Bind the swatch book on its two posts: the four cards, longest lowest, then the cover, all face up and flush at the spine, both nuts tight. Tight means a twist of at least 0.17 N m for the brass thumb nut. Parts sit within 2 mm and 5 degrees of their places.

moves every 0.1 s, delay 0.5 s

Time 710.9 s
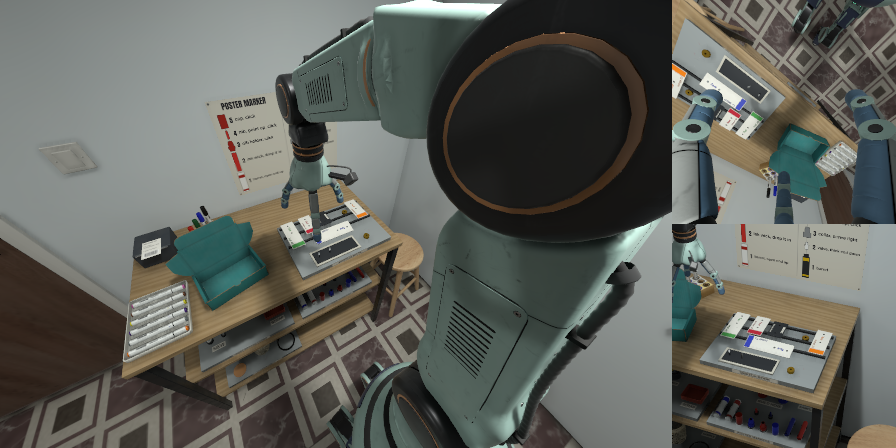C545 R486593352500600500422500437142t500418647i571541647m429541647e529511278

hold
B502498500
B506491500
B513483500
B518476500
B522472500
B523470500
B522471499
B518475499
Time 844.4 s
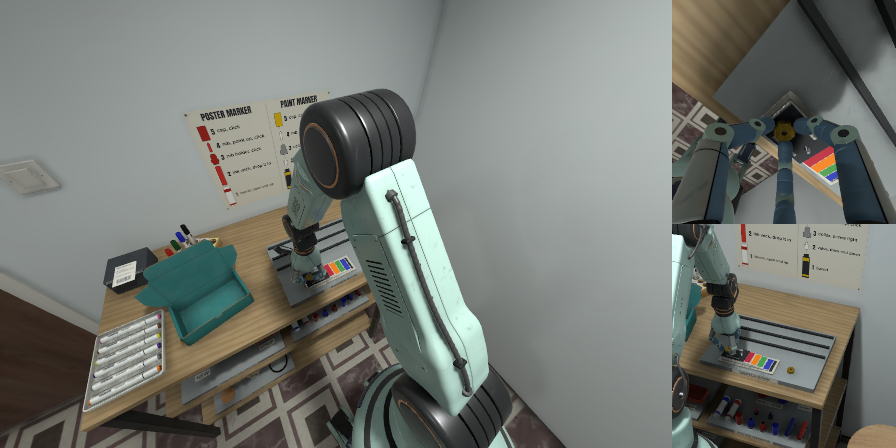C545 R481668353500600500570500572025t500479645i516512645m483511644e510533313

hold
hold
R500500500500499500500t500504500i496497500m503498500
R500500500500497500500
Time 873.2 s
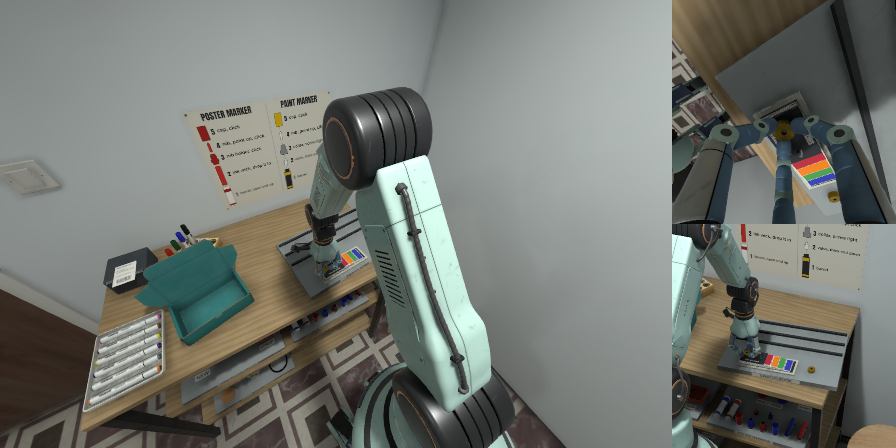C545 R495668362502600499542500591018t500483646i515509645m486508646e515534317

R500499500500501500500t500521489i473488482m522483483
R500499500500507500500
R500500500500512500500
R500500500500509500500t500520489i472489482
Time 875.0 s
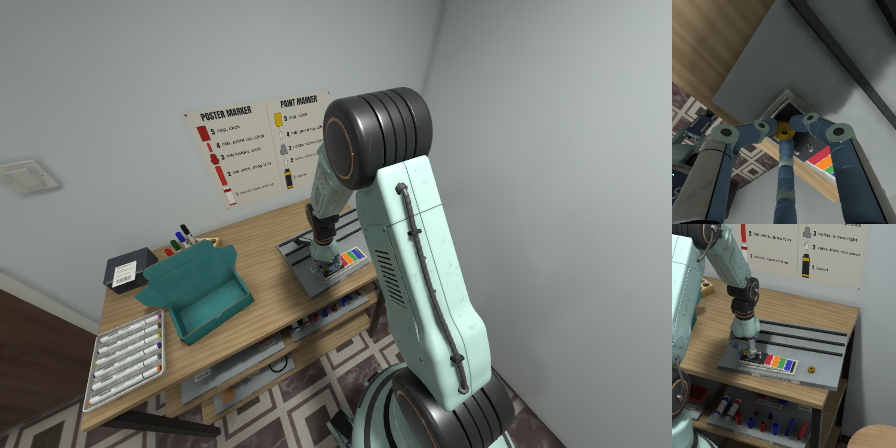C545 R495668362501600499569500573018t500483646i517506646m488511645e516534317

hold
R500499500500501500500
hold
hold
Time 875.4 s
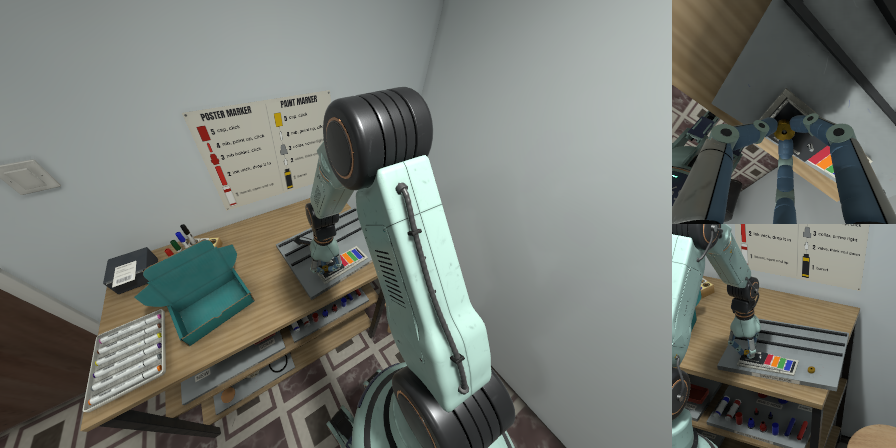C545 R495668362501600499572500570018t500483646i516507646m487510645e516534317

R500499500500507500500
R500499500500513500500t501520489i470494482m519477483
R500500500500510500500
hold
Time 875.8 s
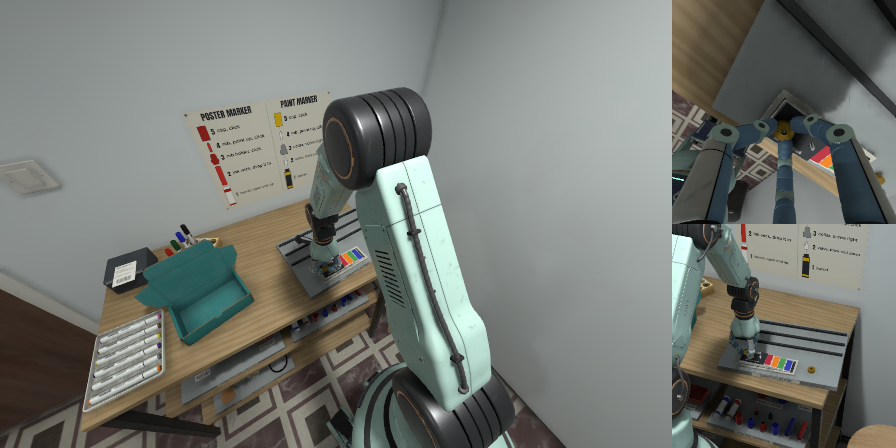C545 R495668362501600499574500567018t500483646i516508645m487509646e515534317

R500499500500502500500
hold
hold
hold
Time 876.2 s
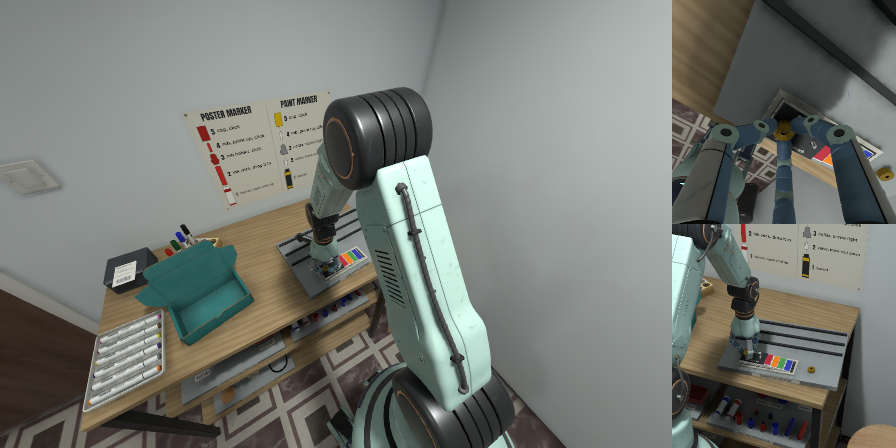C545 R495668362501600498581500559018t500483646i515508645m486508646e516534317

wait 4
R501500500500508500500
R501500500501513500500
R500499500501510500500
R500499500500505500500
hold
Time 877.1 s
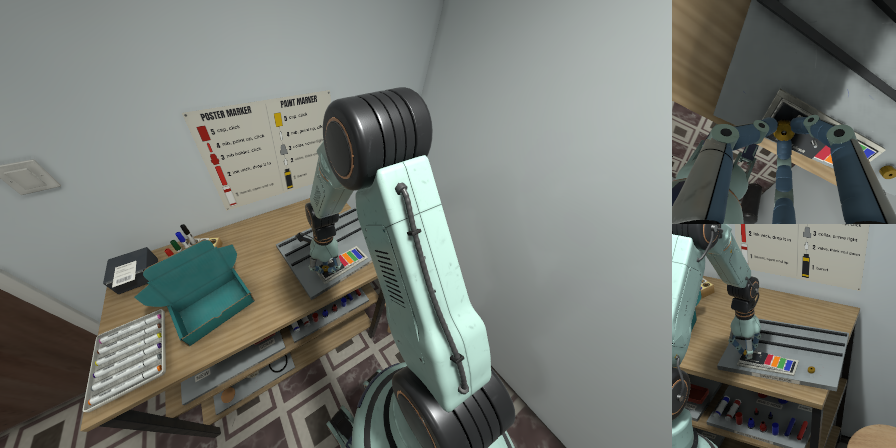C545 R495668362501600498582500558018t500483646i515508645m486508646e515534317

hold
R500500500500509500500
R500500500500516499500
R500499500500512499500
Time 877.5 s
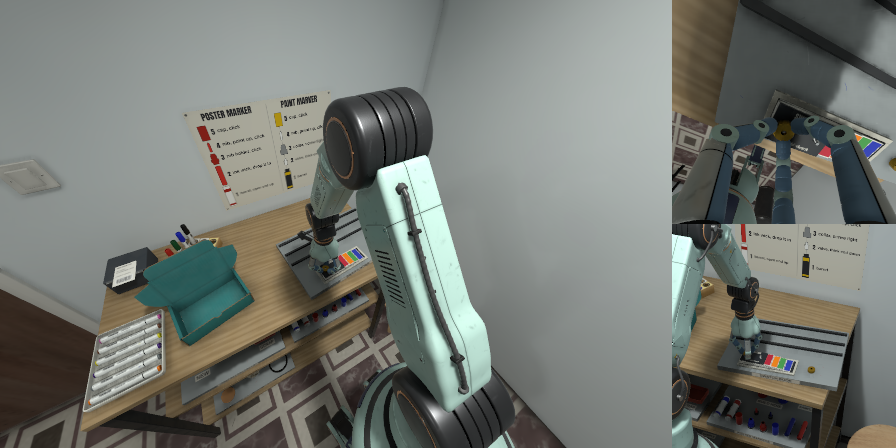C545 R495668362501600499588500548018t500483646i514509645m485508646e516534317

Rt501522488i480485486m518480484
Rt501521488i499485497m515497493
Rt500516491i502488500m518501491
Rt500517491m519501491
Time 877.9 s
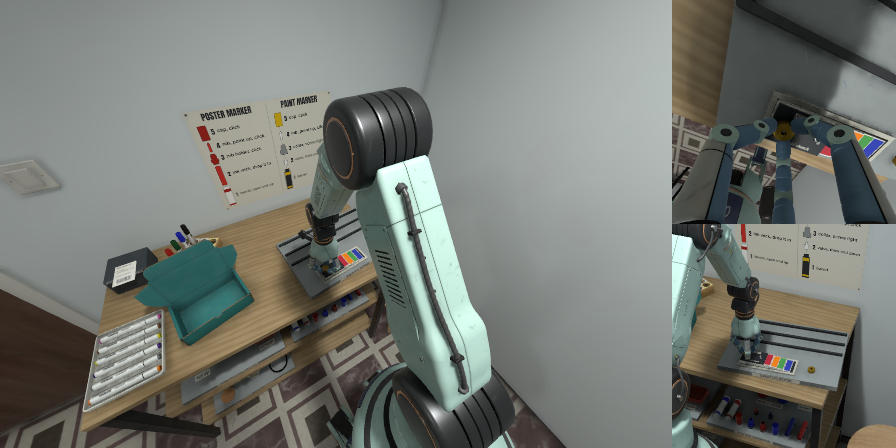C545 R495668362501600499590500543018t500483646i515509645m485508646e516534317

Rt500499500i517497510m501512504
Rt500505497i510493506m508507500
Ri510494506m507508500
R499500502t500507498i509494507m508507501
